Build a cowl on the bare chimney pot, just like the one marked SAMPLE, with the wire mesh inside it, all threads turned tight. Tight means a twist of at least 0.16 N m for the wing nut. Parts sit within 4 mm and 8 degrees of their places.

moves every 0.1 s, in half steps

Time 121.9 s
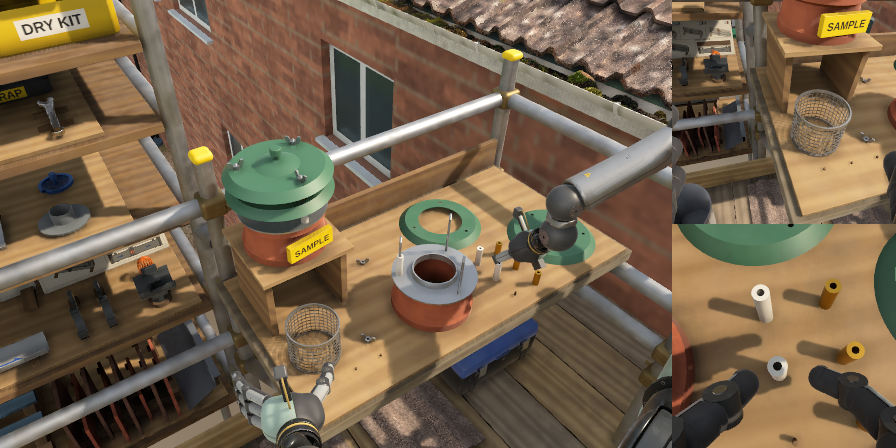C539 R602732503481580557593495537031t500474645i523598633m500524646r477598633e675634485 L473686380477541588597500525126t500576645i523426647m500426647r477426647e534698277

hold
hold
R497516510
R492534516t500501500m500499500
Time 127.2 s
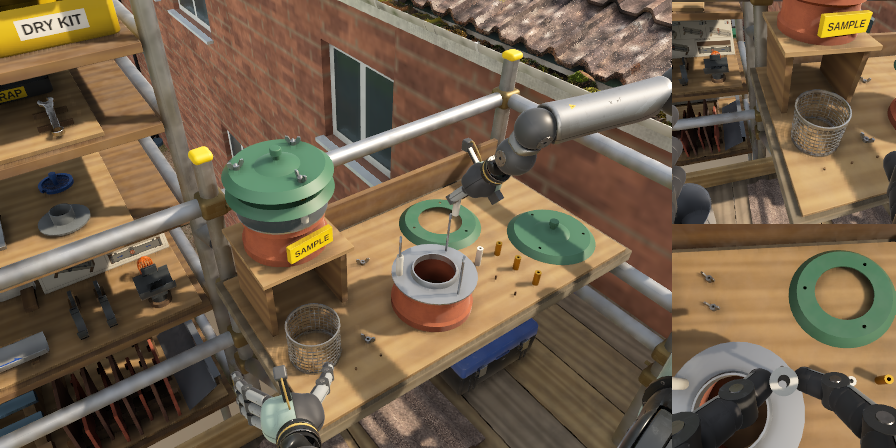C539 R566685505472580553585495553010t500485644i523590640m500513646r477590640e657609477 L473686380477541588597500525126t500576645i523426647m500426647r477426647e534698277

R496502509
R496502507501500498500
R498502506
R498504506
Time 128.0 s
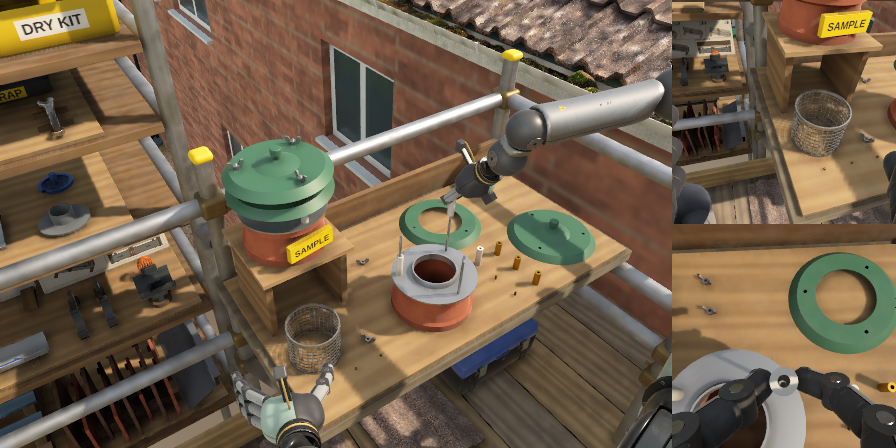C539 R564687508473580553585494553010t500485644i523590640m500513646r477590640e654610477 L473686380477541589597500525126t500576645i523426647m500426647r477426647e534698277

R504508499
R504504499
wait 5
R504498501
hold
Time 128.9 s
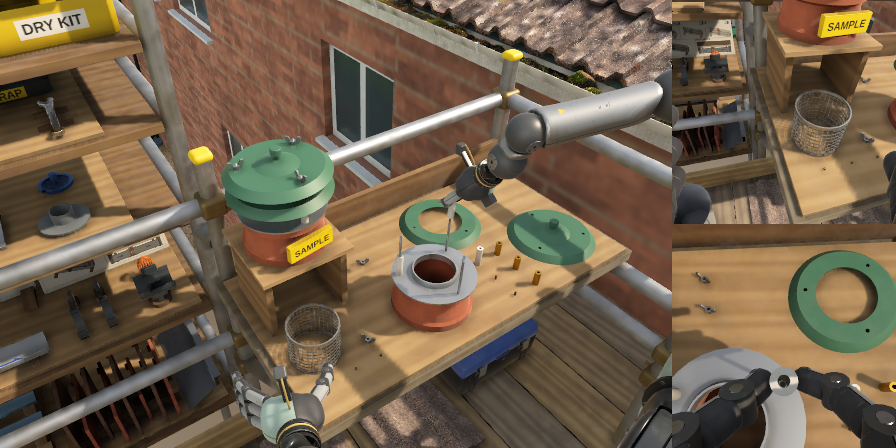C539 R564689507472580553585494553010t500485644i523590640m500513646r477590640e654611478 L473686380477541589597500525126t500576645i523426647m500426647r477426647e534698277

hold
R502502499
R502522499
R504544499
R504554501
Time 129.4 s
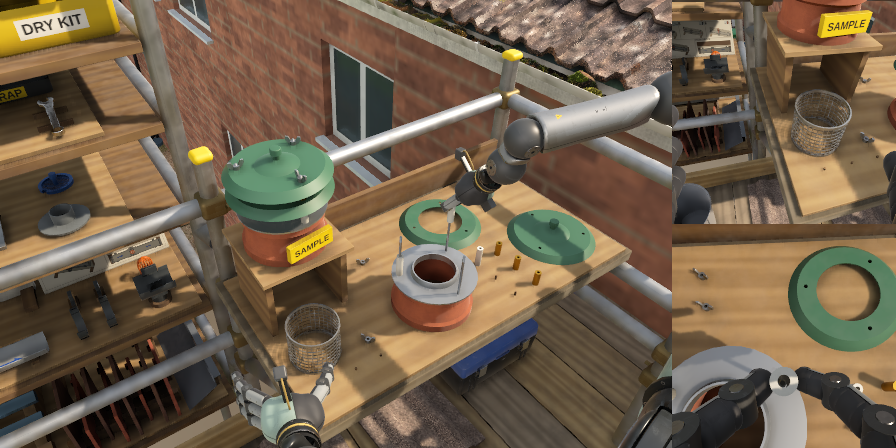C539 R564692507473580553585494553010t500485644i523590640m500513646r477590640e654613478 L473686380477541589597500525126t500576645i523426647m500426647r477426647e534698277

R504558501
R502558499
R504556499
R504558499e489524503
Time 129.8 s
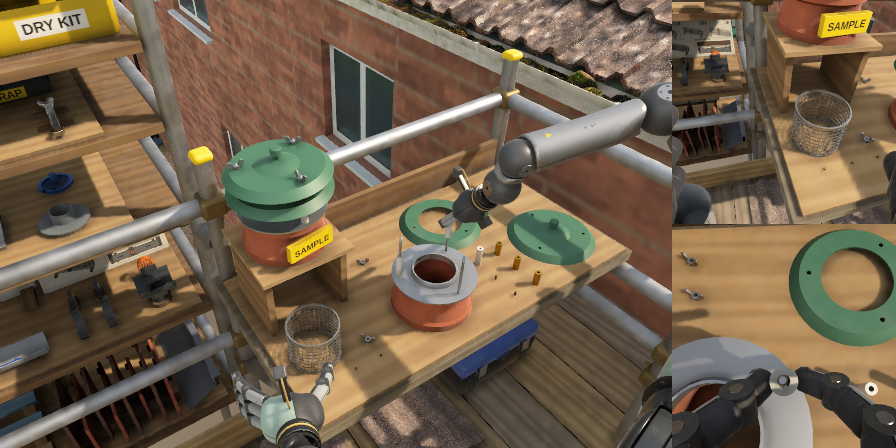C539 R564707508473580553585494553010t500485644i523590640m500513646r477590640e652620480 L473686380477541588597500525126t500576645i523426647m500426647r477426647e534698277

R504558499e485526502
R504546499
R504534499
R504518499
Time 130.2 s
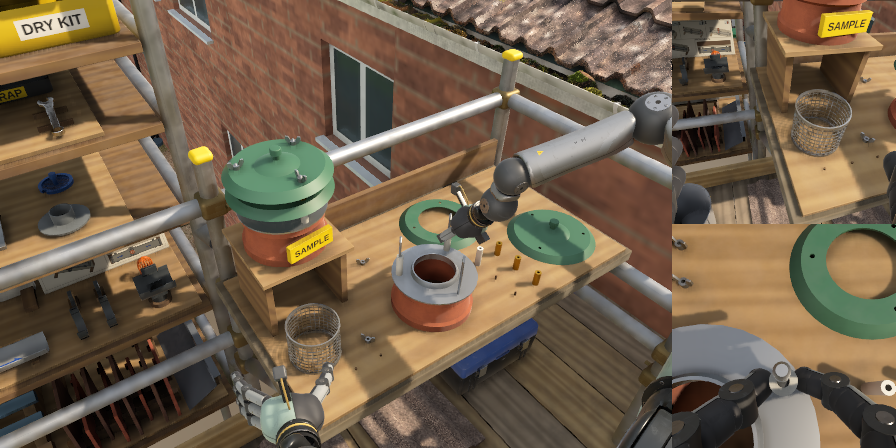C539 R564717508472580553585494553010t500485644i523590640m500513646r477590640e650625480 L473686380477541588597500525126t500576645i523426647m500426647r477426647e534698277

hold
hold
hold
Rt500507497i500499500m500488495r500499500
Rt500502499i500499500m500496498r500499500
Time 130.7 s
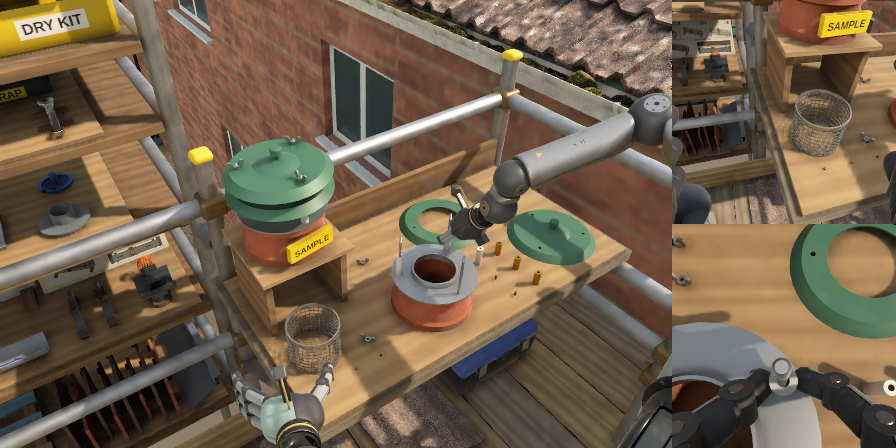C539 R564718508472580553585494553010t500485644i523589640m500513646r477589640e650625480 L473686380477541589597500525126t500576645i523426647m500426647r477426647e534698277

Rt500499500i500501500m500501500r500501500
hold
Rt500499500m500501500
Rt500499500m500501500
